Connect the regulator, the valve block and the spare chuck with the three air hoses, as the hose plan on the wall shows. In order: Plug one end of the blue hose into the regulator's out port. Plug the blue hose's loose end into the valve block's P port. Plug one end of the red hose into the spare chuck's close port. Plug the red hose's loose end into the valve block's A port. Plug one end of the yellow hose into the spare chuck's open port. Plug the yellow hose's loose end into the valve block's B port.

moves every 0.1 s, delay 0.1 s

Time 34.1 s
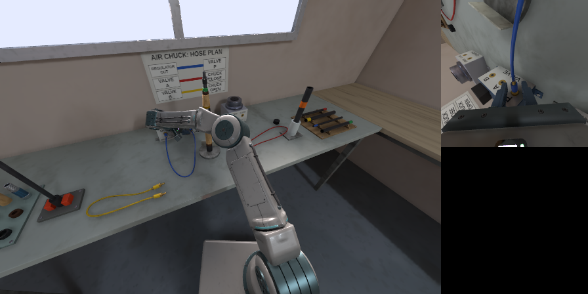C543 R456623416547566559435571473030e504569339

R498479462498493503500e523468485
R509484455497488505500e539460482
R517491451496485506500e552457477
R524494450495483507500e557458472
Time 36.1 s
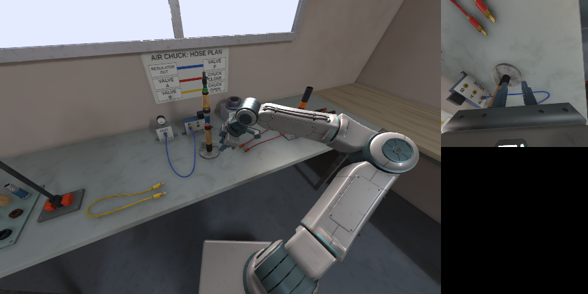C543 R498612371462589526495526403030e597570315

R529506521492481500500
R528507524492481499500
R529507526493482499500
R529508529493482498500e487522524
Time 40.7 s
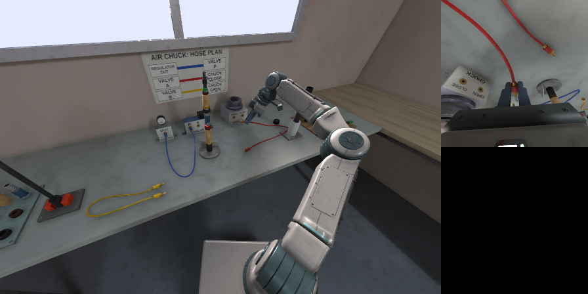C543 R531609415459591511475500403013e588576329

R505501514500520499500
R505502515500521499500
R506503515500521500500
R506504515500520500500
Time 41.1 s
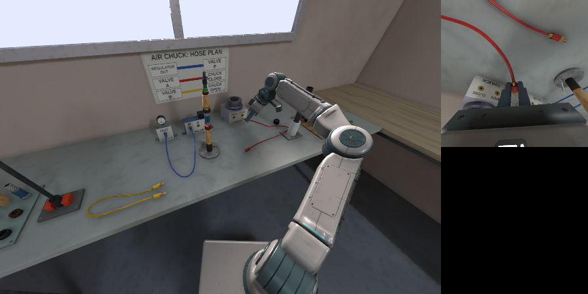C543 R533609420464591521448500414013e587573328

R506506516500520499500
R506508517500520499500
R507511517500521499500
R507513517500521500500e493499505
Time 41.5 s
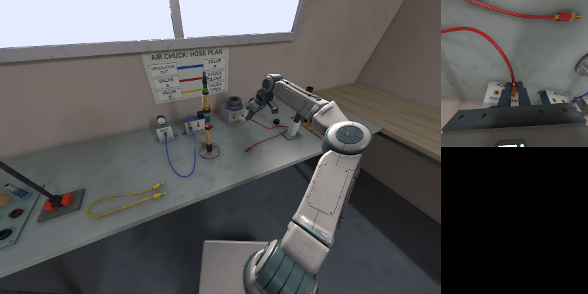C543 R536612427472591530426500433013e584570328

R506514517500520500500e492501507
R504516519500516500500e489505511
R500517522500512499500
R496516522500507499500
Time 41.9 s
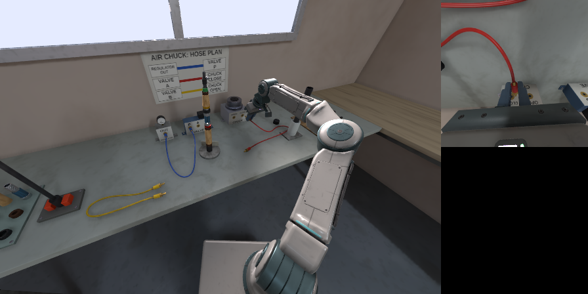C543 R538618434481591536410499456013e580570331

R493513519
R495508511500501500500
hold
hold
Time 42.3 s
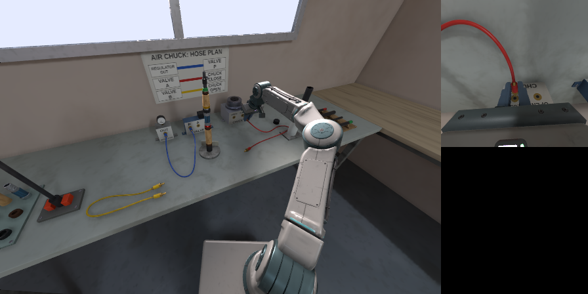C543 R537623442484592537408500462013e574574337

hold
hold
R500500504
R500501508
R498501511
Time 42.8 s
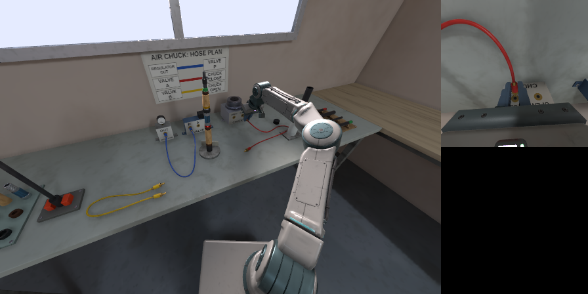C543 R537623443485591537408500462013e574574338

R496500512
R494499513
R494500514501500500500
R493501517503500501500
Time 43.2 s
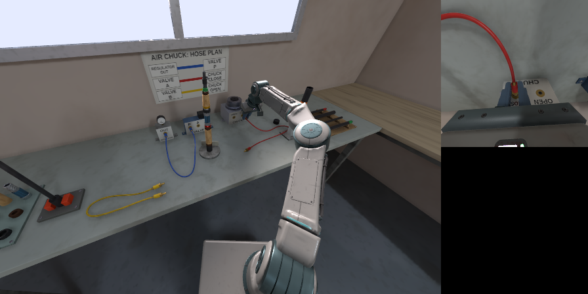C543 R536623447485592536408500461013e569577342

R493501517505501501500
R493502517
R494502514505501501500
hold
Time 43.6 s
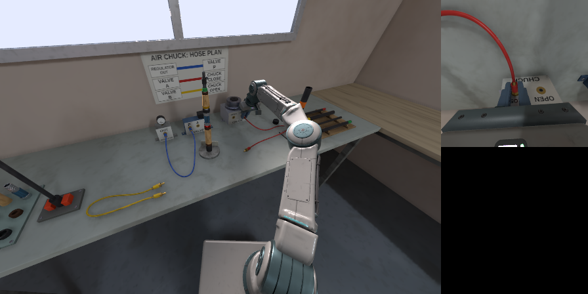C542 R534623450485592537408500461013e565579345

hold
R498501505503500501500
R500500500501500500500
R501500498
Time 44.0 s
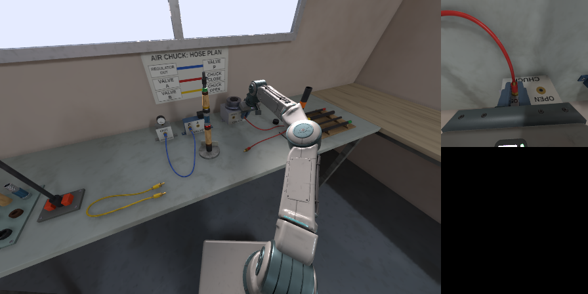C542 R534623450485592537408500461013e566579344

R500500499500500500500
R500500499
R500500499
R501500499500500501517
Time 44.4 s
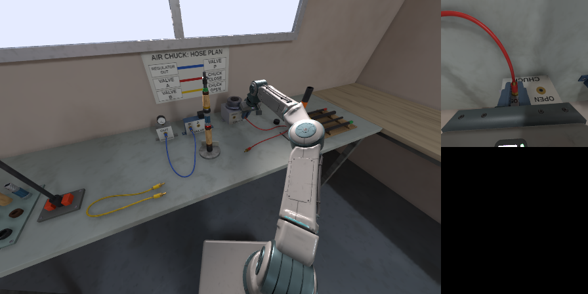C543 R535623449485592537408501462013e567578343

hold
hold
hold
hold
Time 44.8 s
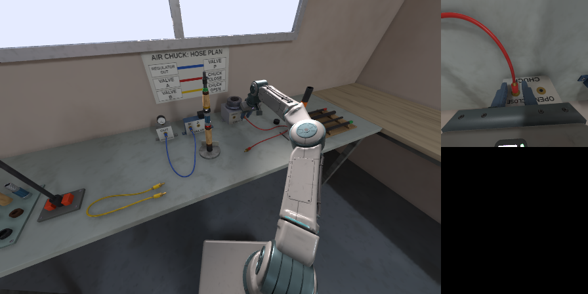C543 R535623449485591537407500462030e567578342

R500500500
hold
R499500500
hold
R499498499
R501489495e503496498
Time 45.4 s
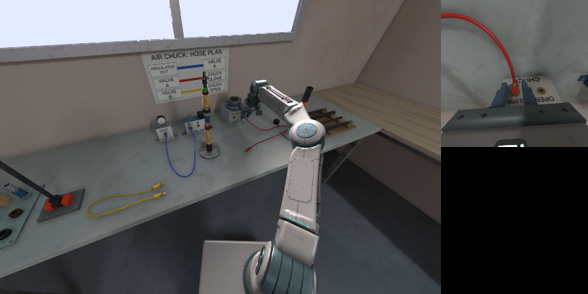C543 R535623449484591537408500462030e567578342

R504478490500499500500e506491493
R505471485500494500500e509487489
R504471480500489500500e512486488
R502480480500484500500e515492489
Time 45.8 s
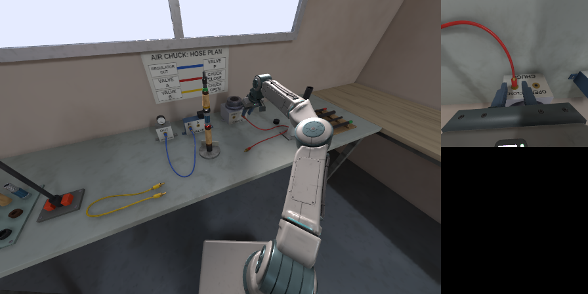C543 R536615444483591536410500457030e569574340

R501490481500481500500e515498491
R499496483500480500500e514502494
R499496483500480500500e512503495
R499495482500480501500e512504495
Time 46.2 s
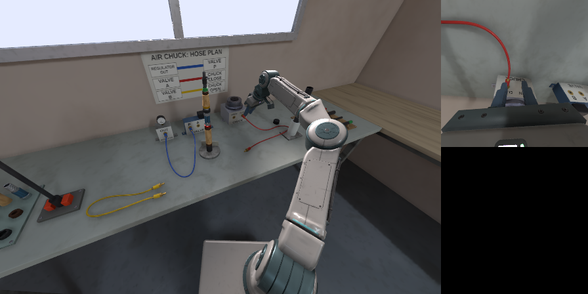C543 R536610436474591531424501435030e575573336

R499497481500480501500e512505496
R500498480500480500500
R499499480500480500500
R500500480500480500500
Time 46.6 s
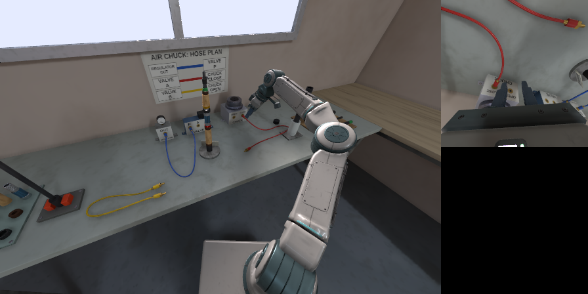C543 R536609428466591523446501416030e580574333

R500501479500480500500
R500501478499480500500
R500502477499480500500
R500503478500480501500e511509498
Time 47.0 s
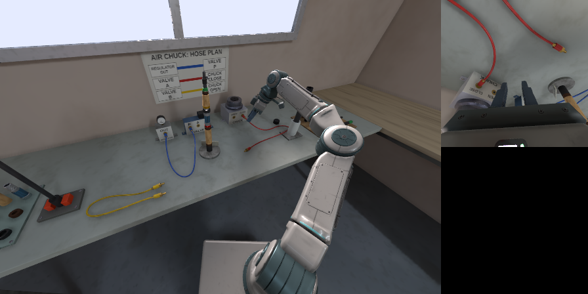C543 R535609420461591512471500404030e584575331

R501504478500480501500
R501505479500480500500
R500506479499480500500
R501506479499480500500
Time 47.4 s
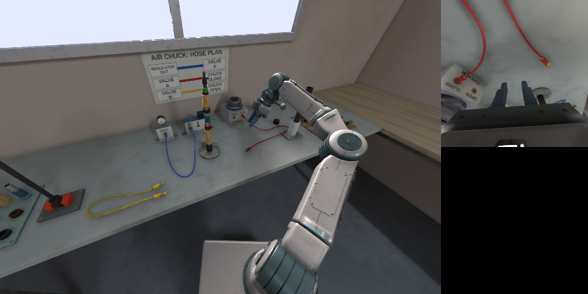C543 R536611411459591501500501400030e588578330

R502506480499480500500
R501507480500480500500e505510501
R501508481500480501500
R502509481500480501500
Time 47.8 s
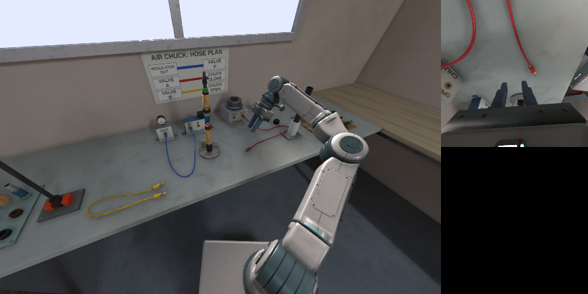C543 R536614402460591489528500404030e590581330

R502509482499480500500
R502509483499481500500
R501508485500483500500
R502506488500487500500e501496498
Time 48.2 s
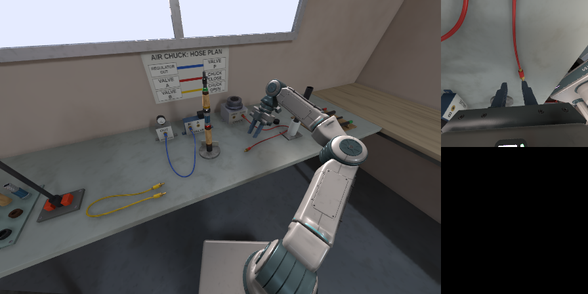C543 R536617395464591478553500415030e592584330

R501505491500490500500e499493498
Re499495499
R500501498500498500500
hold
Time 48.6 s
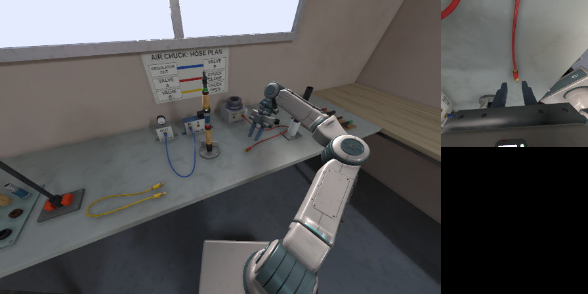C543 R537619392467591474563500422030e592583329

R500500500
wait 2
R496510495500499500500
R492520491
R491526490499498500500
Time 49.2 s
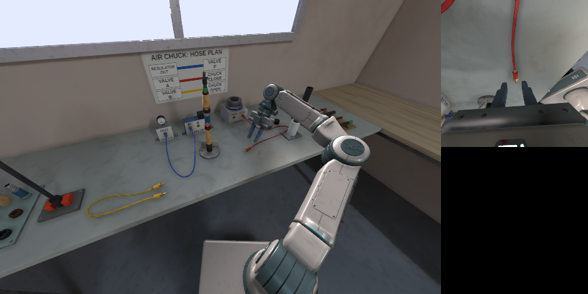C543 R536622391468591473564500423030e593583329

R493525492
R496523495
R499520498
R500512500
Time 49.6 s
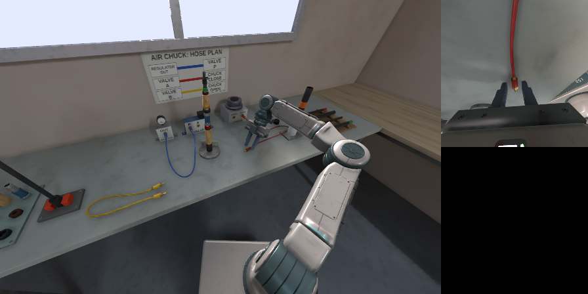C543 R533632388468591472565500424030e595587329

hold
hold
R500500500500500500470
hold
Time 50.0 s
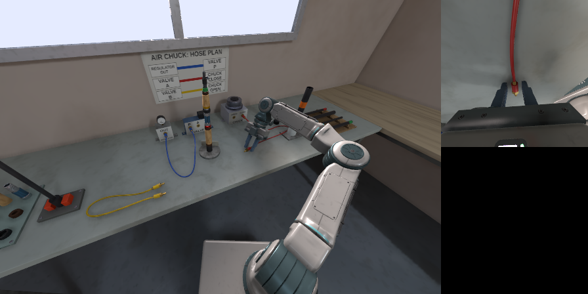C543 R533634388468591472565500424028e596589329

hold
hold
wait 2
R500488500e499497499
R499475500500501500500e496491500
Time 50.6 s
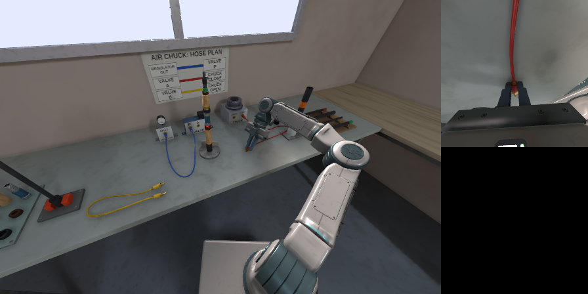C543 R533634388468591472565500424013e596589329

R493466502498505499500e489484502
R487466503495510497500e483480505
R481472505493514496500e479482508
R479479506492516496500e479485509
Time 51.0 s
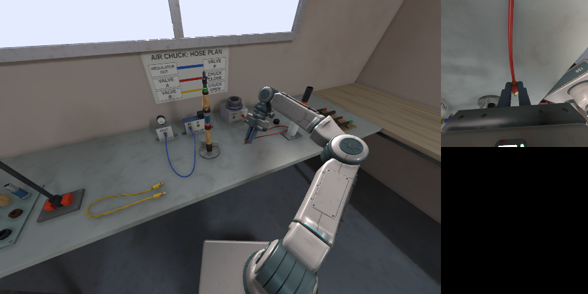C543 R530621389467590471557495418013e592583330

R478484507492518496500e479488510
R478485507492518496500e480490509
R478487507492518496500
R479489507491518497500
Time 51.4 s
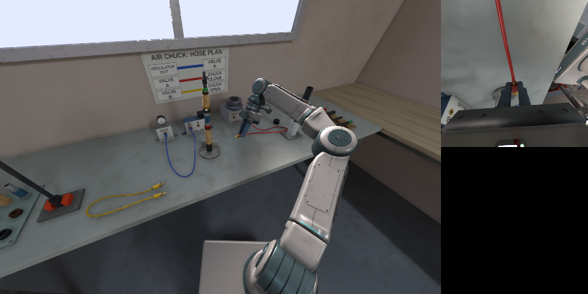C543 R521614392465588469535482408013e583578334

R480490507492518498500
R481492507492518499500
R481493508492518500500
R481495508492518501500
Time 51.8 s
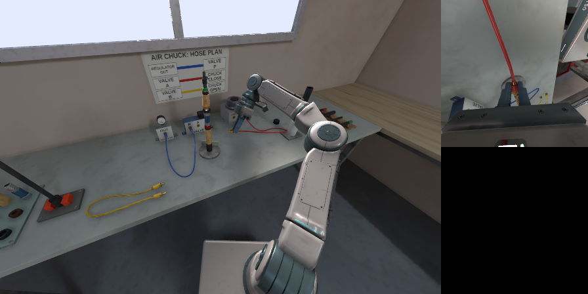C543 R513610395459586468510470405013e576575336

R482495508492518501500
R482496508492518501500
R483497508492518501500e496503504
R483499508492519501500
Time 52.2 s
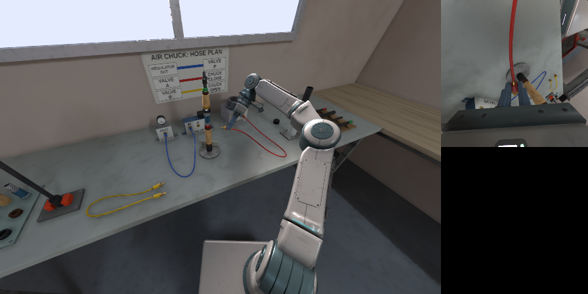C543 R505608399450581470486459410013e573574338

R483500509492519502500
R483500508492518502500
R483500508492518503500
R483501508493518503500
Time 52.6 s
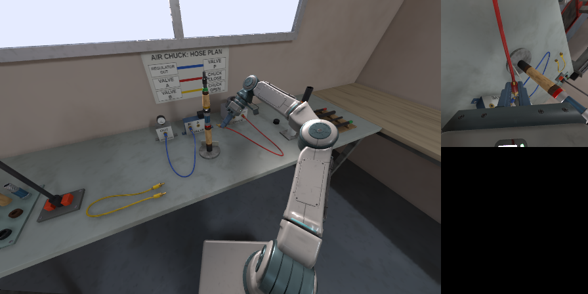C543 R498608402441577475465448422013e572575339

R483503508493518503500
R483504507492518503500
R482505506492518504500
R481507505493518505500
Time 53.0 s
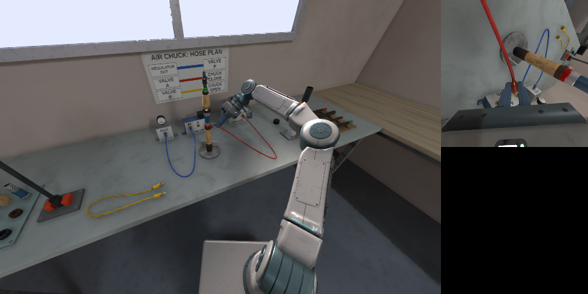C543 R491609406432571484450438440013e572575338

R480510505494519506500e510501496
R479513504494519506500e511503496
R479516502494518507500
R479517502495516507500
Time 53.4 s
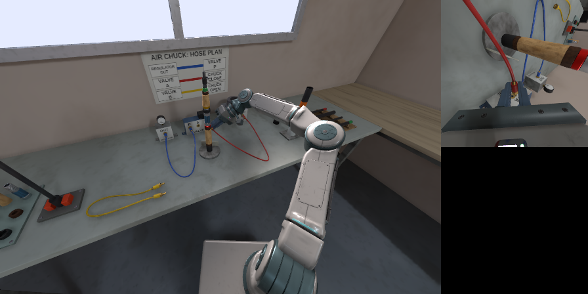C543 R483614408424565497442429460013e576575337

R478517505496514506500
R476516509496511504500
R478513513498506503500
R482509514
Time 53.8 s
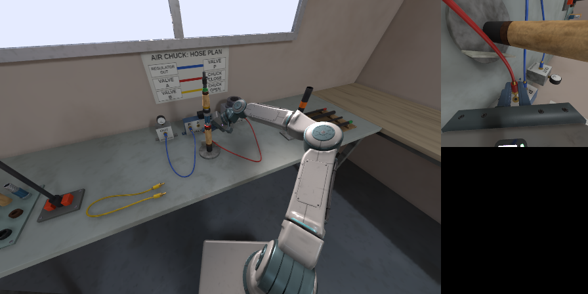C543 R473621410419559507442423475013e576577337

R490505509
R496501503
hold
hold
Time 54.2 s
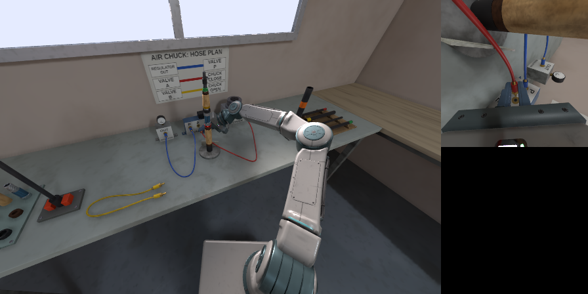C543 R470623414419558508442422476013e572579341

R500500500
hold
R500500501
R498500505500501499500
R497500510
R495500513
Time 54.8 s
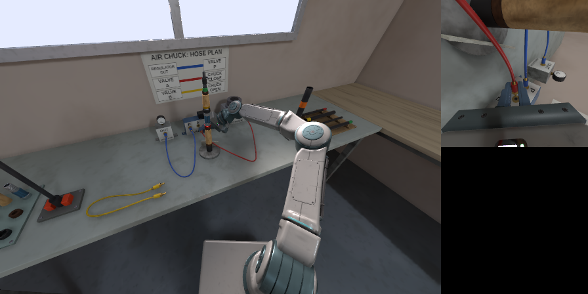C543 R469623415419558508441423476013e571579341

R495501514
R494500514500501501500
R494500513
R494500515502503501500
